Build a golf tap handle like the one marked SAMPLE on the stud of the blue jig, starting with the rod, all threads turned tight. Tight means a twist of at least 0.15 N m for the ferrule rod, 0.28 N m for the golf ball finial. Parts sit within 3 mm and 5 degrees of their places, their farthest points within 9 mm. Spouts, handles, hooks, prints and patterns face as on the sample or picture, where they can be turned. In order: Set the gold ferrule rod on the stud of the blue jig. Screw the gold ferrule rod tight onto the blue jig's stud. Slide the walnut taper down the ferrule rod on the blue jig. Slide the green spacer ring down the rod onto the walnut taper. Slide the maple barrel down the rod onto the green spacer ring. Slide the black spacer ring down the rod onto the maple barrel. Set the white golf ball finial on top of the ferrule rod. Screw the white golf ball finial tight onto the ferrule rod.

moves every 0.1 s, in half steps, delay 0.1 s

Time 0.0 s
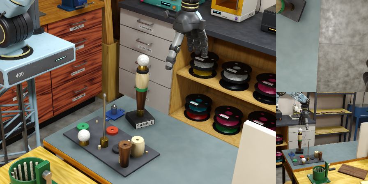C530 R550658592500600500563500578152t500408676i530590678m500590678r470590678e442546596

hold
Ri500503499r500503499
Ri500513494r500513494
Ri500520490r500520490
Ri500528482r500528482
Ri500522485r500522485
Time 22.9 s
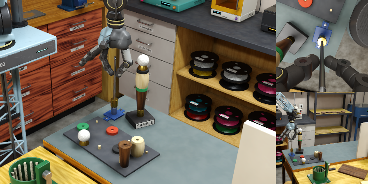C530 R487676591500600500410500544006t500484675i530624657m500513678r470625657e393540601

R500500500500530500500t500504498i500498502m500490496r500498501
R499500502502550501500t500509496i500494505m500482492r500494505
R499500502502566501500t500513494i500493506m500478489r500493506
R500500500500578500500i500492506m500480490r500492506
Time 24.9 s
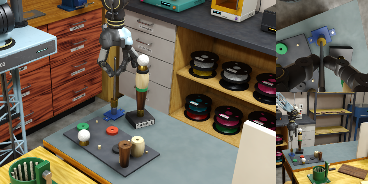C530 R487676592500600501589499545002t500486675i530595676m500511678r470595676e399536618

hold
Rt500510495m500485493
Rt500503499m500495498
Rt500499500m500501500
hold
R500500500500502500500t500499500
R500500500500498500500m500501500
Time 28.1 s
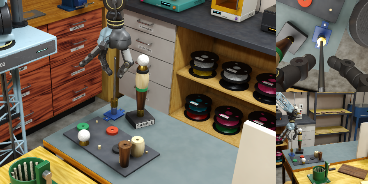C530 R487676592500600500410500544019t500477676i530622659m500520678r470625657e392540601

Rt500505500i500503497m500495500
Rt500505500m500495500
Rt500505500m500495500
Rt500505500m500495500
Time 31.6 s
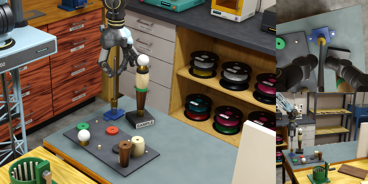C530 R487676592500600500579500561014t500480675i530599674m500517677r470599674e399536618

R498500499500418500500t500499500i500519487r500516490
R498500499500418500500i500513491r500514489
R498500499500418500500i500508494r500511491
R500500500500418500500i500504497r500508494
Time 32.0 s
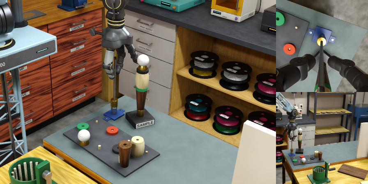C530 R487676592500600500533500594020t500477675i530622659m500520678r470619662e397537614

R500500500500418500500
R500500500500418500500i500501499
R500500500500418500500
R500500500500418500500
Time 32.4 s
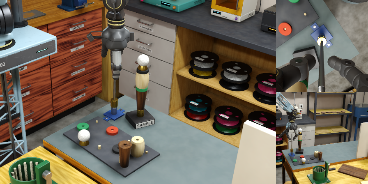C530 R487676592500600500476500597020t500477675i530624658m500520678r470624657e396537610

R500500500500418500500i500502498
R498500499502418501500
R498500499502418501500
R500500500500424500500
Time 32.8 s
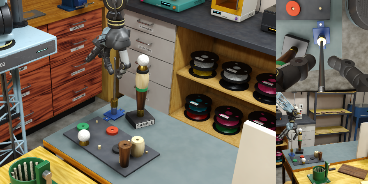C530 R487676592500600500426500568020t500477675i530622659m500520678r470624657e394539605

R499500502500450500500
hold
hold
hold
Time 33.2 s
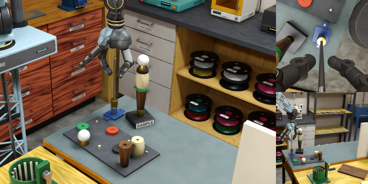C530 R487676592500600500410500543020t500477675i530622659m500520678r470624657e393540601

Rt500503500m500496500
Rt500504500m500495500
Rm500495500
Rt500504501m500495500
Rt500504501m500495500
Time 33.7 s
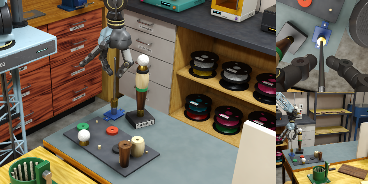C530 R487676592500600500410500543013t500480675i530622659m500516678r470624657e393540601

Rt500504500m500495500
R500500500500502500500t500505500m500495500
R500500500500504500500t500506500m500499500
R500500500500520500500t500505498i500501499m500492496r500498501
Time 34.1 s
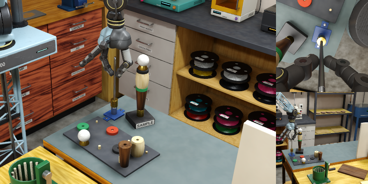C530 R487676592500600500410500544005t500484676i530622659m500512679r470624657e393540601

R500500500500538500500t500510495i500498502m500483492r500494505
R500500500500560500500t500513493i500494505m500476488r500493506
R501500498500574500500i500491507m500478489r500492506
R501498498500580500500t500514494i500491507m500478489r500492506
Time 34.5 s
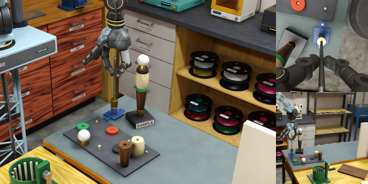C530 R487676592500600500424500564002t500485676i530619662m500511678r470620661e394539604

R501498498498582499500i500494504r500492506
R500498500498582499500i500497502r500492505
R500498500498582499500r500492505
R501498498500582500500i500496502r500492505
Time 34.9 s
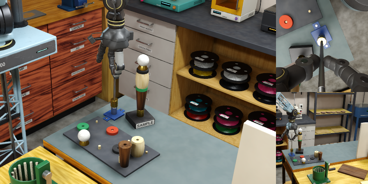C530 R487676592500600500471500596002t500485676i530609669m500511678r470610668e396538609

R500498500500582500500r500492505
R500498500500582500500i500496502r500492505
R500498500500582500500i500495503r500495503
R500498500500582500500i500494503
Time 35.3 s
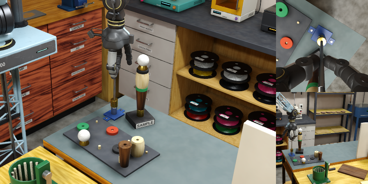C530 R487676592500600500528500596002t500485676i530605672m500511678r470601674e397537613

R500498500500582500500
R500500500500584500500
R500500500500578500500i500497501
R500498500500550500500
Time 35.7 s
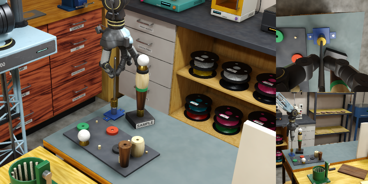C530 R487676592500600501577499564002t500485676i530599675m500511678r470599675e399536617

Ri500496501
hold
hold
hold
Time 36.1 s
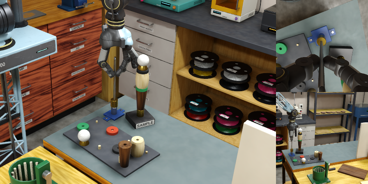C530 R487676591501600501589499546002t500485676i530594676m500511678r470599675e399536618

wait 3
Rt500507497m500489495
R499496502500502500500t500501500m500499500
Rt500499500m500501500
hold
R500500500t500499499m500501499
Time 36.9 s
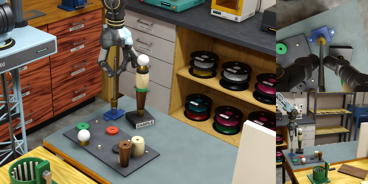C530 R487676592501600501589499545006t500483676i530594676m500512678r470599675e399536618

R500500500499498502500i500502499m500501499r500502499
R500500500500480500500t500496500i500504498m500506500r500503498
R500500500500460500500t500493500i500516491m500507500r500514491
R498500499500438500500t500492500i500520489r500515490
